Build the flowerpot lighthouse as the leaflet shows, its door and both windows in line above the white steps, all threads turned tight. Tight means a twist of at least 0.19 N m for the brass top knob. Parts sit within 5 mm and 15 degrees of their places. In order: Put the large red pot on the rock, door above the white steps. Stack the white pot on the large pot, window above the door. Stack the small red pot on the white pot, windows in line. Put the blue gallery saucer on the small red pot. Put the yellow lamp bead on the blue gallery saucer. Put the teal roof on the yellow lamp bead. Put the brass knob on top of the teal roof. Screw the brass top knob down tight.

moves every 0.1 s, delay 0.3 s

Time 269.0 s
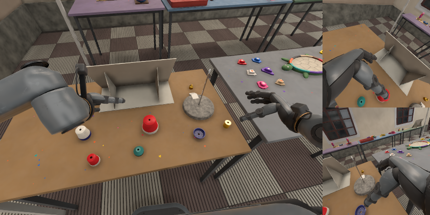C552 R577601331437567540549494587096t517487622i529606624m506607625r482607621e604593205 L455594331550564558586464465096t517513622i529394624m506393625r482393621e376562255 E494551

hold
R500498500 L500498500
R500493500e500493500 L500493500e500493500
R500486500e500485500 L500486500e500486500
R500480500e500480500 L500480500e500480500
R500476499e501478500 L500476499e500478500
R500475500e501478501 L500475500e500477500
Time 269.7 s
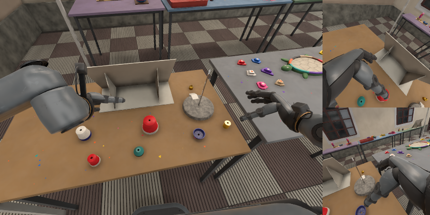C552 R577600331437567540549494587096t517487622i529606624m506607625r482607621e604594205 L455593331550564558586464465096t517513622i529394624m506393625r482393621e376563255 E494551

R500477500e501479501 L500476500e500477500
R500479500e500480500 L500479500e500479500
R500480500e500480500 L500480500e500480500
R500480500e500480500 L500481500e500480500
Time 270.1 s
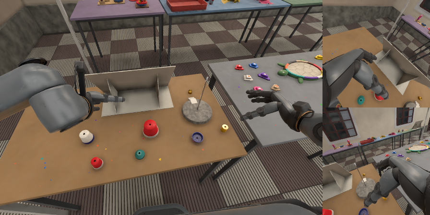C552 R577599331437567540549494587096t517487622i529606624m506607625r482607621e604594205 L455592331550564558586464465096t517513622i529394624m506393625r482393621e376563255 E494551

R500481500e500480500 L500481500e500481499
R500480500e500480500 L500480500e500480500
R500480500e500480500 L500480500e500480500
R500480500e500480500 L500480500e500480500
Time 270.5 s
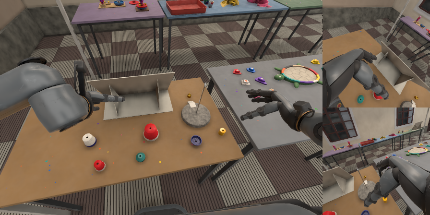C552 R577599331437567540549494587096t517487622i529606624m506607625r482607621e604593205 L455592331550564558586464465096t517513622i529394624m506393625r482393621e376561255 E494551

R500480500e499480499 L500480500e500480500
R500483500e498480499 L500483500e500480499
R500489500e498484498 L500489500e500485498
hold
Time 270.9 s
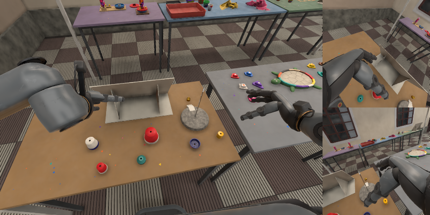C552 R577599331437567540549494587096t517487622i529606624m506607625r482607621e604594205 L455592331550564558586464465096t517513622i529394624m506393625r482393621e376563255 E494551

hold
hold
hold
hold
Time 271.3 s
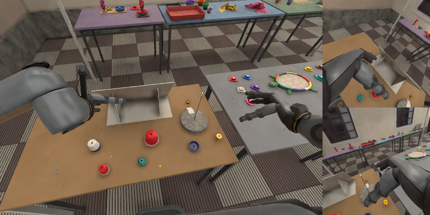C552 R577601331437567540549494587096t517487622i529606624m506607625r482607621e604593205 L455594331550564558586464465096t517513622i529394624m506393625r482393621e376562255 E494551

hold
B500500494
B500500485
B500500472
R501500499 B500500461
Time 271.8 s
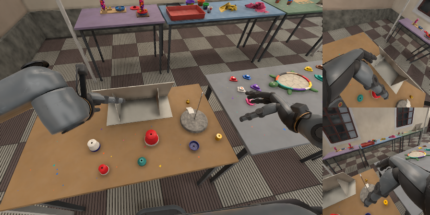C552 R577601331437567540549494587096t517487622i529606624m506607625r482607621e604593205 L455594331550564558586464465096t517513622i529394624m506393625r482393621e376562255 E494551

L502499500 B500500452
B500500445
R501499499 B500500438
L500500500 B500500432
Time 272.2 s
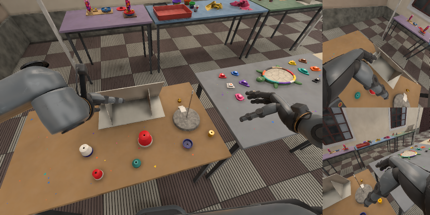C552 R577601331437567540549494587096t517487622i529606624m506607625r482607621e604593207 L455594331550564558586464465096t517513622i529394623m506393625r482393621e375562252 E494551

B500500426
R501500500 L501500500 B500500424
B500500422
B500500422
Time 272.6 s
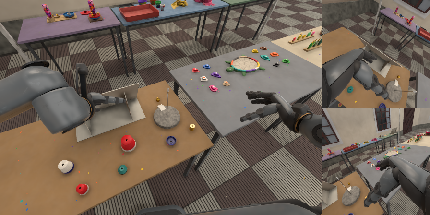C552 R577601331437567540549494587096t517487622i529606624m506607625r482607621e604593207 L455594331550564558586464465096t517513622i529394623m506393625r482393621e375562251 E494551

B500500423
B500500426
B500500431
B500500438
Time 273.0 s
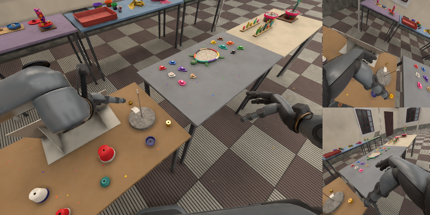C552 R577601331437567540549494587096t517487622i529606624m506607625r482607621e604593207 L456594331550564558586464465096t517513622i529394623m506393625r482393621e375563251 E494551

B500500446
R499500500 B500500454
B500500463
B500500473
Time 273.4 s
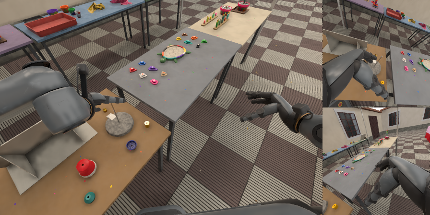C552 R577601331437567540549494587096t517487622i529606624m506607625r482607621e603593205 L456594331550564558586464465096t517513622i529394623m506393625r482393621e376563255 E494551

L498500499 B500500484
R498500501
hold
hold
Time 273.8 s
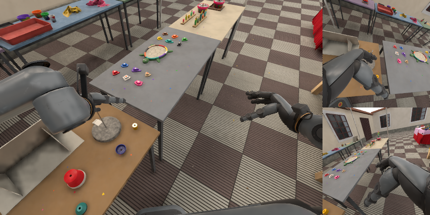C552 R577601331437567540549494587096t517487622i529606624m506607625r482607621e604593205 L455594331550564558586464465096t517513622i529394623m506393625r482393621e376563254 E494551

hold
hold
L500499500
hold
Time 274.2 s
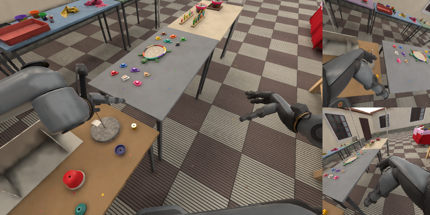C552 R577601331437567540549494587096t517487622i529606624m506607625r482607621e604593205 L455594331550564558586464465096t517513622i529394623m506393625r482393621e376562255 E494551

hold
hold
E509500
E531500
E563501
